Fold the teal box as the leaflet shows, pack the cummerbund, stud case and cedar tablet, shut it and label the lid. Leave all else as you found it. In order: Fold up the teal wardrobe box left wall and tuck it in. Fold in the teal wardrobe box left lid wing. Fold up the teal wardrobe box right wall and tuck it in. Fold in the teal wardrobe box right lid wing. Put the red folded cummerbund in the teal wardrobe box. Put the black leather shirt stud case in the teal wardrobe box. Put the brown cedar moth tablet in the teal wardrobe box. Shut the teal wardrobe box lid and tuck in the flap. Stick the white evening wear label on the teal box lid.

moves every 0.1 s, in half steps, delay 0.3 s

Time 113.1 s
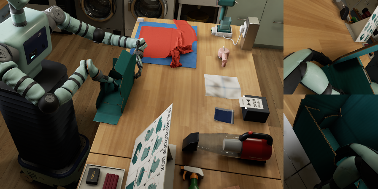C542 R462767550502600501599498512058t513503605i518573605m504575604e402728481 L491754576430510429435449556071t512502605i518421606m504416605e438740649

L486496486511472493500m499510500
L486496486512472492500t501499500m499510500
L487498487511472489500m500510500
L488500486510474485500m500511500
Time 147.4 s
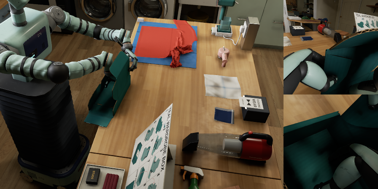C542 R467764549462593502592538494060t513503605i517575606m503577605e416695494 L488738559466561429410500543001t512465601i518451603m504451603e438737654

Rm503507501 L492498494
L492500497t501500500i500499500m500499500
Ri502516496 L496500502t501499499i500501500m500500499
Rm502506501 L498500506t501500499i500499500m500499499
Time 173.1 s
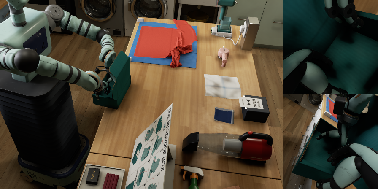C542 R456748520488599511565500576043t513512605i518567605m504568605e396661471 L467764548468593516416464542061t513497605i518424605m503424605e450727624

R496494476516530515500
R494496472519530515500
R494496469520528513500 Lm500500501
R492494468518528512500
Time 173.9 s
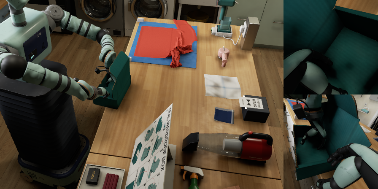C542 R453745509479587545592502539041t513512604i518566605m504567605e387663460 L467764548468593516416464541061t513497605i517424605m503424605e450727624

R518494474523528510500
R529494470521528509500
R538494469521528509500
R547492466522530507500 Li501492499
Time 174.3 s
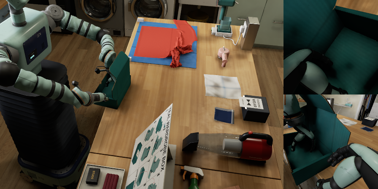C542 R454743504485576563598504519041t513512604i518566605m504567605e382667455 L467764548468593516416464541061t513497605i518424606m503424605e450727624

R560490466522530502500
R577484467513530493500
R584480472507526485500
R554486487502516488500
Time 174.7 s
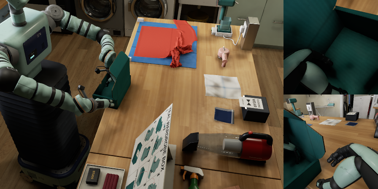C542 R465741496497564577600508498041t513512604i518566605m504567605e383673453 L467764548468593516416464541061t513497605i518425606m504424605e450727624

R520496498
hold
hold
hold
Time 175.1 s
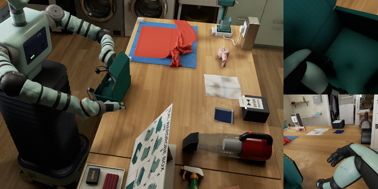C542 R477739492511561578599501485041t513512604i518566605m504567605e386677454 L467764548468593516416464541060t513497605i518425605m504424605e450727624

hold
Lm500499500
Li501491499
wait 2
R523496523500502500500 Lm499500500
R541496545
R532496553 Li501492499
R512496550
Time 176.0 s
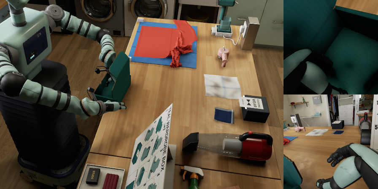C542 R477739493511562578599501485041t513512604i518566605m504567605e388677456 L467764548468593516416464541061t513497605i518424605m504424605e450727624

R488498534 Lm501500500
R474498517
R467500512
R468500515
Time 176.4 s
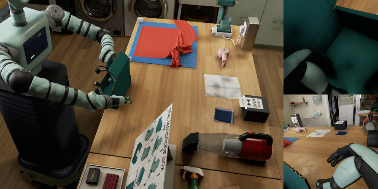C542 R482738504512562578599501485041t513512604i518566605m504567605e391677458 L467764548468593515416464541061t513497605i518424605m503424605e450727624

R472500519t500499500
R476500524t500497500
R479500529t500495500
R485500534t501498500i500498500m500497500
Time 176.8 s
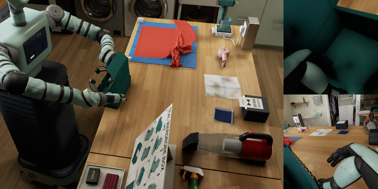C542 R475738506512562578599501484038t513515604i518566605m504567605e387677455 L467764548468593516416464541061t513497605i518424605m504424605e450727624

R495500542t501501500m500499500
R500500548t502507500i500495500m500497500 Lm499499501
R510498549t502517497i500489499m500495499
R520498546t503520495i500488497m500493498
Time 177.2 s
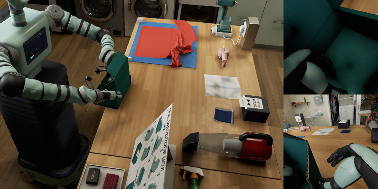C542 R471738513512562578599501484037t511516604i518565605m504565605e386678454 L467764548468593516416464541061t513497605i518424605m504424605e450727624

R520498536t503524492i499484496m500491498 Li501492500
R517498526t503520492i500486496m500493498
R514498518t503515494i500487496
R511496511t503513495i500487496m500493499 Lm500498500
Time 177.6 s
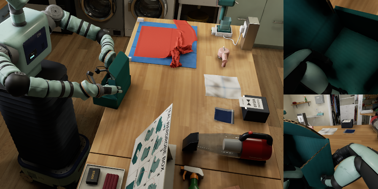C542 R474738522512562578599501484017t512528602i518557604m504559604e391679458 L467764548468593516416464541061t513497605i517424605m503425605e450727624

R508496509t503513495i500487496 Li502491499
R508498509t503515493i500487495m500494499
R509498507t504518492i499486495m500495499 Li503491499
R508498506i499486495 Li503491499
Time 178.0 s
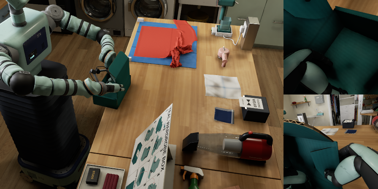C542 R476738524512562578599501484002t512536600i517550603m504551602e393679459 L467764548468593516416464541060t513497605i517425606m503425606e450727624

R507498508
Rt503514494i500489496m500497499 Li503491499
R503498510t501505498i500496498m500499499
R498498512t500501500i500500499m500500499
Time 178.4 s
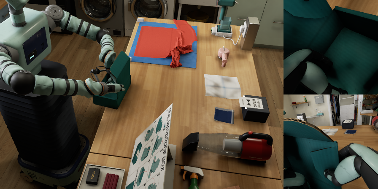C542 R477738523512562578599501484001t512535601i517549603m503549603e393679460 L467764548468593516416464541061t513497605i517424606m504424606e450727624

R497500510t500499500i500501500m500501500 Lm500499499
R497500508t501501499i500499500
R496500502t501500499i500500501
R492500497t501499500i500502500m500503500
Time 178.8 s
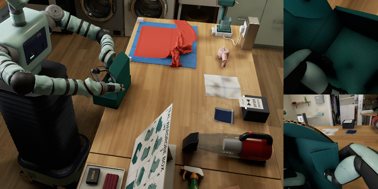C542 R476738524512562578599501484004t511533602i517551603m503550603e393679459 L467764548468593516416464541061t513497605i518424606m504424605e450727624

R489500489t501489502i500509501m500509501 Lm500501501
R486500479t501491501i501506500m500506501
R485500468t502485501i501511500m501510501
R481500459t502490501i501508500m500503501
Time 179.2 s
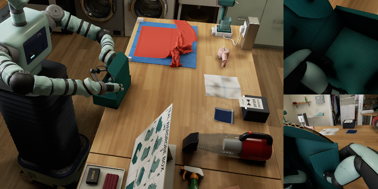C542 R475738524512562578599501484014t511529603i517556604m503555604e391679458 L467764549468593515416464541061t513497605i519424606m504423605e450727624

R475500447t501490501i501510500m500507500
R476498440i500504501 Li501491499
R484498462i500500501m500504500
R496500489t499499500
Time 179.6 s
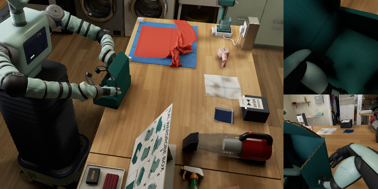C542 R470738514512562578599500484038t513515604i518567605m503563605e385678453 L467764549468593515416464541061t513497605i519424606m504424605e450727624

hold
Li501491498m500500499
hold
R503496500500502500500
